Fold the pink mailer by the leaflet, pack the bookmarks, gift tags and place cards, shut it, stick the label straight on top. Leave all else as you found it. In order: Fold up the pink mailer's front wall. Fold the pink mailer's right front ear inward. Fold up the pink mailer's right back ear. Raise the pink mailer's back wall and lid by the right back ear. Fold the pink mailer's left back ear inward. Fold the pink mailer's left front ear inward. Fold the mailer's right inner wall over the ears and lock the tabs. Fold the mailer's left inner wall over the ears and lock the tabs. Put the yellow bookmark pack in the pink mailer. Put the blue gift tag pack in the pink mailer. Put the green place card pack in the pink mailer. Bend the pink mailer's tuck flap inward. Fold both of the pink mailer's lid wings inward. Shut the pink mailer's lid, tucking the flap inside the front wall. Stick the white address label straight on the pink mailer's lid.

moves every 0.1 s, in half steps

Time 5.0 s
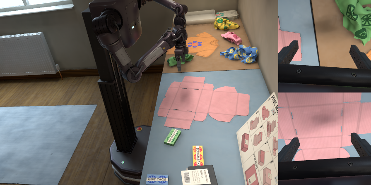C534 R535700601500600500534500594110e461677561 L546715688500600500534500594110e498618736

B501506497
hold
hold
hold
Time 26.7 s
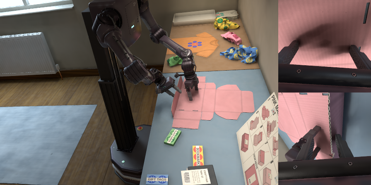C534 R525739582564576506425562523045e475646508 L551755598512599493546500589109e505675674

R551518463492498471500e498524518
R541524472493500481500e488530518
R530524480495502491500e484528514
R514514484496504499500e480518505
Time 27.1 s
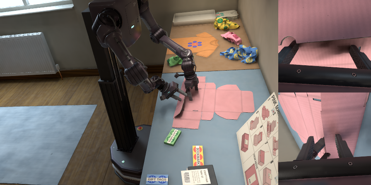C534 R532743577575567504434572521044e473651511 L551755598512599494546500589109e505675674

R500498486494506503500e481506495
R480478487493508511500
R459462494493510519460
R443460494495510523460 L493530505
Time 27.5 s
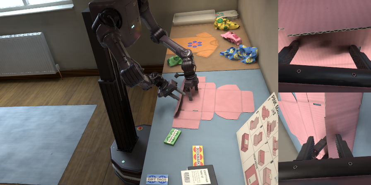C534 R528738575569572497430568522044e469650507 L551755598512599494546500589109e505675674

R432468491500510526460
R431486481506514525500
R433504471509518523500
R438520462509522521464
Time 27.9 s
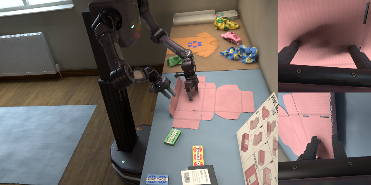C534 R513735571554584493421553531022e456647500 L551755598512599494546500589109e505675674

R446528459509524521500
R458534457509526521500
R472540457509526521500
R487544465511524523500
